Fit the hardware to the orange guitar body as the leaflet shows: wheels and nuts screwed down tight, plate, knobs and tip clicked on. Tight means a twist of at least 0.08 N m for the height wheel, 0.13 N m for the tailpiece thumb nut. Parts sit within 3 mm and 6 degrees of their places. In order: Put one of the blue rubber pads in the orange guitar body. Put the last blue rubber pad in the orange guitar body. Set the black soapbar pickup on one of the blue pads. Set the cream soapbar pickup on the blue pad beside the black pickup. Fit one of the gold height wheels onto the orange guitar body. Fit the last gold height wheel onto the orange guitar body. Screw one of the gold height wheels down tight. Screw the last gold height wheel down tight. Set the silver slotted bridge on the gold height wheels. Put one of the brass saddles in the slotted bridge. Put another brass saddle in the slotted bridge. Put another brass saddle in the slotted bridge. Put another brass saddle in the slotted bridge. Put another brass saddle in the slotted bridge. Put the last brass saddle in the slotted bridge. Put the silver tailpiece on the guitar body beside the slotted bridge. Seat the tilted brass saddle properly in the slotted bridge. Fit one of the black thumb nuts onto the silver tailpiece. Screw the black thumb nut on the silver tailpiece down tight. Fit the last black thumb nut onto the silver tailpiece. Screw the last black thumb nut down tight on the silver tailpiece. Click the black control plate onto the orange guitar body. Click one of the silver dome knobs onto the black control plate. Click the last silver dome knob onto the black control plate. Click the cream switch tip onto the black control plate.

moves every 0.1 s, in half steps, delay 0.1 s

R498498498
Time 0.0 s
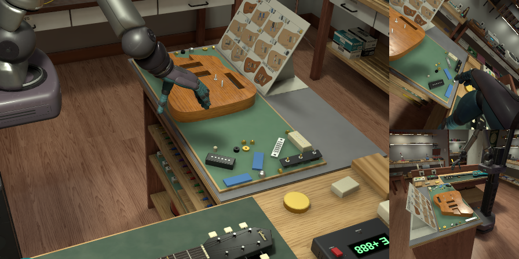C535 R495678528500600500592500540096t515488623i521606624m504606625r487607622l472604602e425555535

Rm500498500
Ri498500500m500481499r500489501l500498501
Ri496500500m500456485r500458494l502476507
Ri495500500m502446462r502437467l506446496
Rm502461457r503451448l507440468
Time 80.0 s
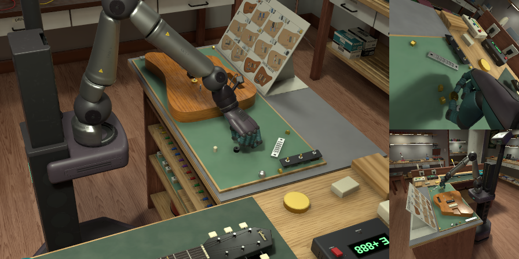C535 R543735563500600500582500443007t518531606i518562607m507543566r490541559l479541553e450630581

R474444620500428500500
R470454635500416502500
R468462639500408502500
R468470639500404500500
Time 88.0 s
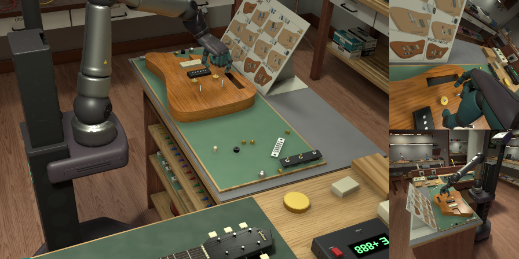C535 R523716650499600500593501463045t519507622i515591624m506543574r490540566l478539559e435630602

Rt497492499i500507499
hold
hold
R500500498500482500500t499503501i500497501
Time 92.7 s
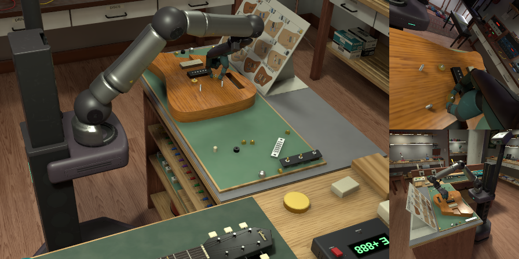C535 R523724651499600500407499537007t515530624i515561626m507543572r490540563l479539557e483650593

R498498496500624500500m500500497l500500498
R500498496500632498500t502508498i501492497m500500497r500500497l500500498
R500498498500634498500m500500497r500500497l500500498
R500498496500634498500m500500497l500501498
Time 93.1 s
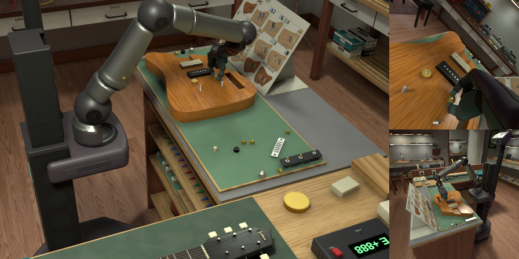C535 R523724651499600500447500585007t514530624i515561625m507543568r491540560l479540555e471640587

R498498496500634498500i501493498m500500497r500501498l500501498
R498498496502626498500
R498498496502614498500t503508498m500501498r499501498l500501499
R498498496500602498500
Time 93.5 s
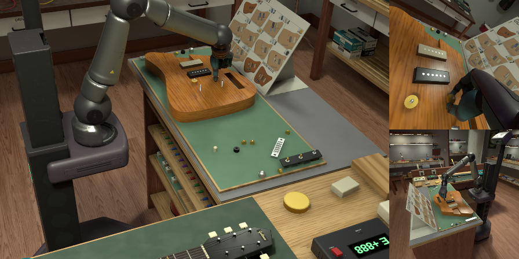C535 R523724651499600499522501598007t514530624i515561625m507544565r491541558l479541552e453631585

R498498496500592498500
R498498498500582498500m500501499r500502499l500501499
R498498498500576498500
R498498498500572498500
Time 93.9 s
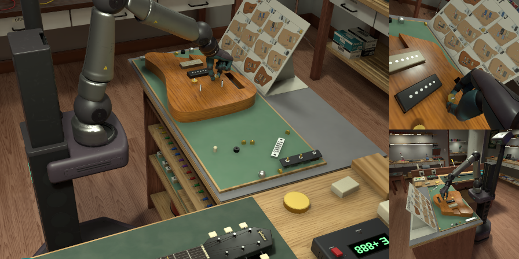C535 R523724650499600500571500570007t515531624i515562625m507545563r490542556l478542551e441628588

R498498498498574498500
R498498498498576498500
R498498500498580498500e462512569
R498498498498592496500
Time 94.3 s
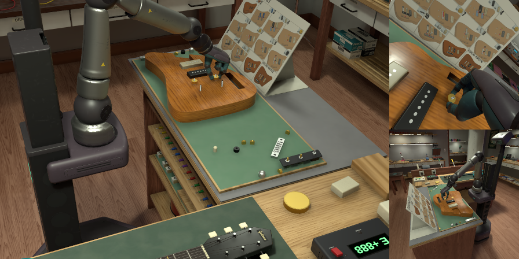C535 R523724650499600501594501535007t515531624i515562625m507545563r490543556l478542551e435628595

R498498498498610496500
R498496498496624497500
R498496500498632498500
R498496500498632498500
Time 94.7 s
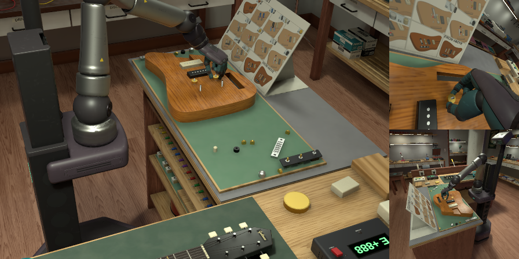C535 R523724650500600500597500476007t515531624i515562625m507545563r490543556l478542551e429632610

R498496500498634498500
R498496500498634500500
R498498502498632500500
R498498500498606500500
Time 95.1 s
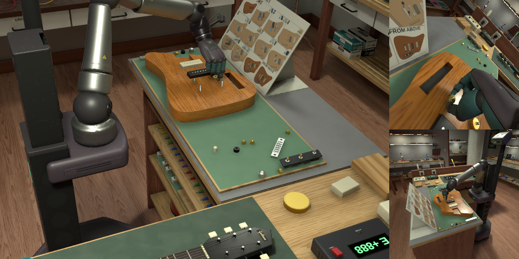C535 R523724650501600500552499415007t515531624i515562625m507545563r490543556l478542551e433644630

R498498500498564502500
hold
hold
Rt502503499i501493498m500499501r500500501l501499501
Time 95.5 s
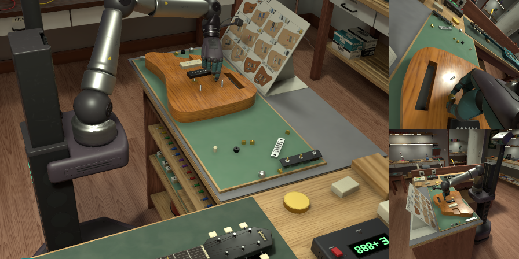C535 R523724651500600499508499400007t515531624i515562626m507545563r490543556l478542551e441653638

Rt501502500i501495499m500499502r500499502l501499502
R498496500500490500500t500501500i500496499
R500494498500452500500t500501500i500499500m500501500r500500499l500501499
R500494498500412500500t500499500i500501500m500501499l500500499
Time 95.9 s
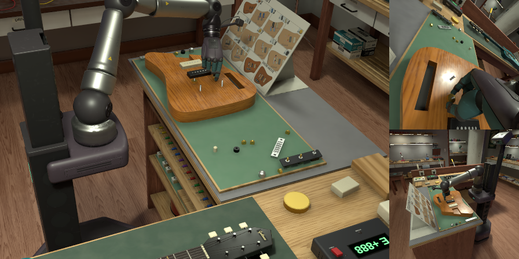C535 R523724651500600499508499400008t515531624i515563626m507544564r490542558l479541552e441653638

R498494498500380500500t500497500i500502500l500501499
R498496496500370500500t500497500i500502500m500500499
R498498496500366500500
R498498496500366500500t500499500i500503499m500498503r500498502l500498502
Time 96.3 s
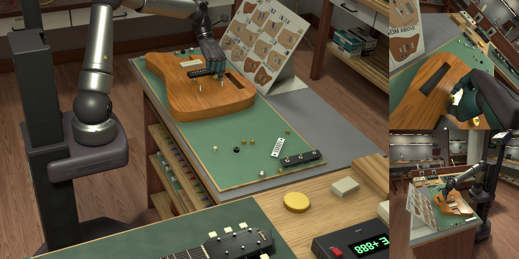C535 R523724651500600499561499421012t515528624i515565626m507545563r490542556l478542551e432643628

R498500498500364500500i500502499m499500504r500498506l500499503
R498500498500368500500t500499500m500498505r500500505l500499504
R498500498502384500500m500500505r500500503l500499502
R496498498502400500500m500501504r500500502l501498504
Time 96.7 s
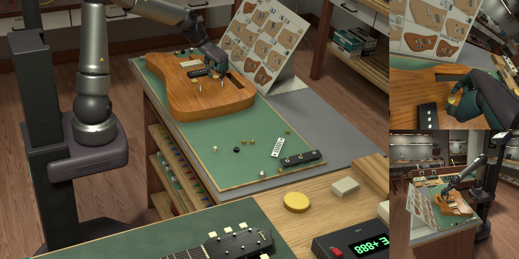C535 R523724651500600499599500487013t515527624i515568625m506544567r490541561l478541554e430632607

R498498498502412500500m499501504r500500502
R498496496502420498500r500500502l501499503
R500496496502424498500m500500502r500500502
R500496496502426500500m500500502r500500502l500500502
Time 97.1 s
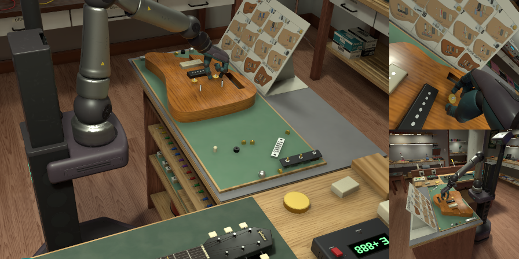C535 R523724651500600499591501541014t515527624i515568625m506544572r490541563l479539558e435628594

R500498498502426500500l500500501
R500498498502420502500r500500501
R500496500504414500500
R500496498504406502500
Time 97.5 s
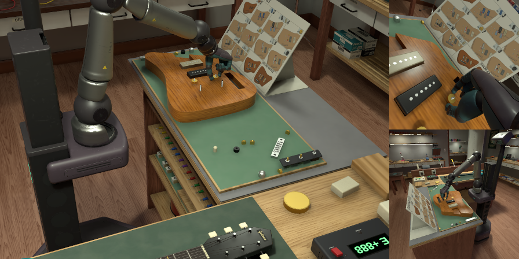C535 R523724651500600499566501575014t515527624i515568625m506544574r490541565l479539560e442628588

R500496500504392502500
R500498498502378502500
R500500498502368502500
R500500498502366502500e615556515
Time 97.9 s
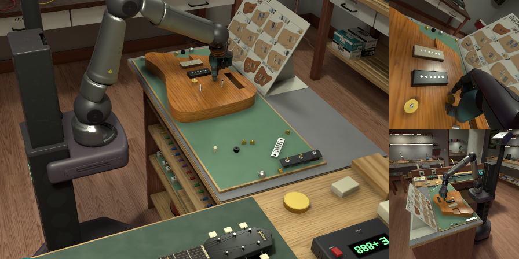C535 R523723651500600499511501599014t515527624i515568625m506544574r490541566l479539560e455631585

R498502498502366504500
R498502496500366504500
R498504496498366502500
R500504496498380502500
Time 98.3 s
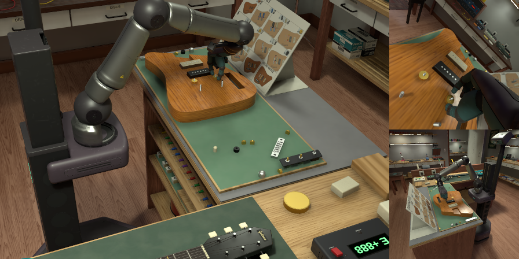C535 R523724651500600501438500579014t515527624i515568625m506544574r490541566l479539560e473641588

R500502496498418502500
hold
R498500496
hold
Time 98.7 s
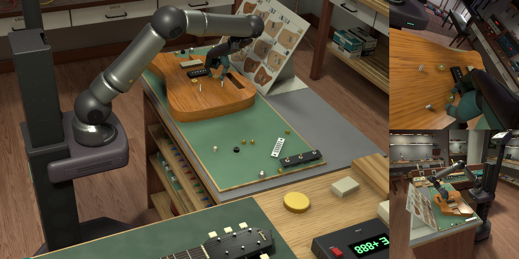C535 R523724651499600500406499535014t515527624i515568625m506544574r490541566l479539560e483650594

hold
Rt500501500i500499500
Rt500503500i500496500
hold
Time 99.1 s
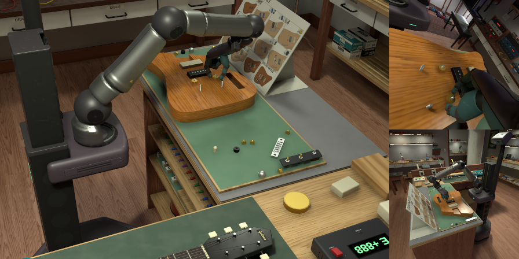C535 R523724651499600500406499534013t515527624i515568625m506544574r490541566l479539560e483650594

Rt500503500i500496500
Rt500503500i500496500
Ri500496500
Rt499500500i500499500
Rt500504499i501495498m500500499r500500499l500500499
Rt501508498i501492497m500500497r500500497l501500497
R500498498500530500500i501493498
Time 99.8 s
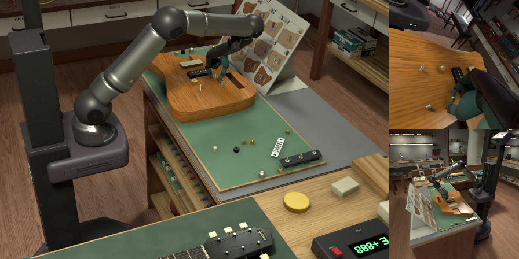C535 R523724651499600500406499534008t515530624i516562625m506544574r490541565l479539559e483650594

R500498498500572500500t501508498i501493498m500500497r500500497l501501497
R498498496500610498500m500500497r500500497l501500497e433438460
R498498496502628498500m500500497l500500498
R498498498502634498500m500500497r500500497l500500498
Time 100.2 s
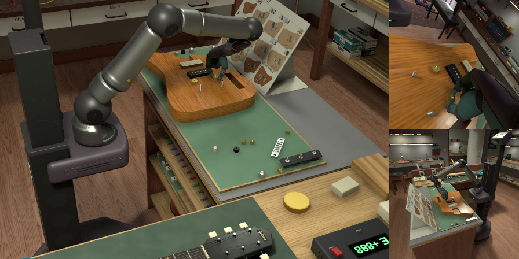C535 R523724651499600499422500562007t515531624i516562625m506544570r490541561l480539555e478645590

R500498498502634500500
R498498498500634500500m500500497r499501497l500501498
R498498498500632498500
R498498496500624498500m500500497l500501498
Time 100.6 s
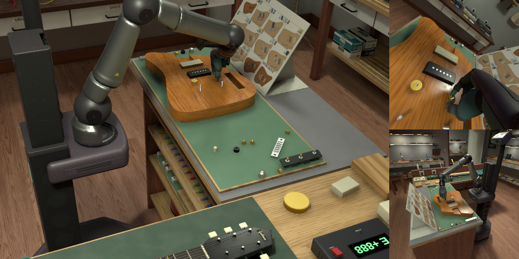C535 R523724651499600500488500599007t515531624i516561625m506544567r490541558l479540553e461634585

R498498496502610496500
R498498496500600498500t502508498m500501498r500501499l500501499
R498498498500588498500
R498498500500580498500
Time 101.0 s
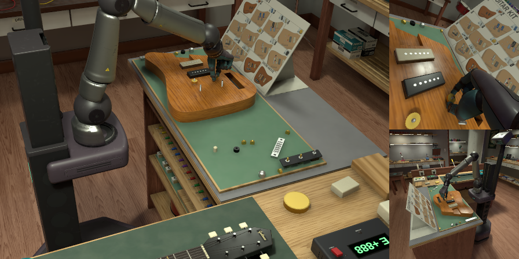C535 R523724650500600500553500585007t515532624i516562625m506545564r490541557l478541551e446629586

R498498500500572498500
R498498500500570498500
R498498500500572498500
R498498500498576498500
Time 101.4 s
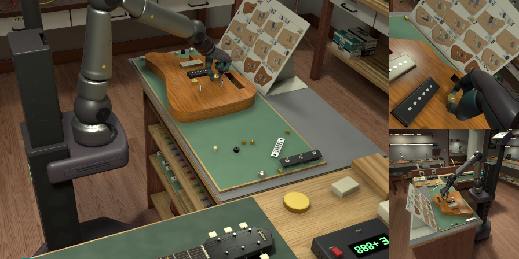C535 R523724650499600500585500553007t515532624i516562625m506545563r490542556l478541551e438628591

R498498500498578498500e462512569
R498498500498590496500
R500496498498608496500
R500496500498622496500t503507498r500501499
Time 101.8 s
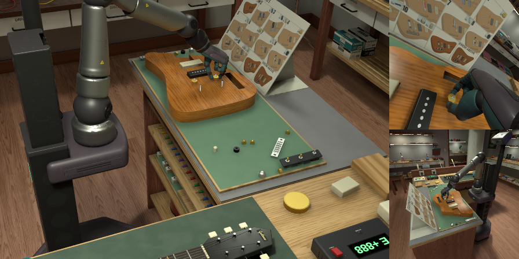C535 R523724650499600501599500510007t515532624i516562625m506545563r490542556l478541551e432630601

R500496500498630498500
R498496500498632498500
R498498500498634500500
R498498500498634500500
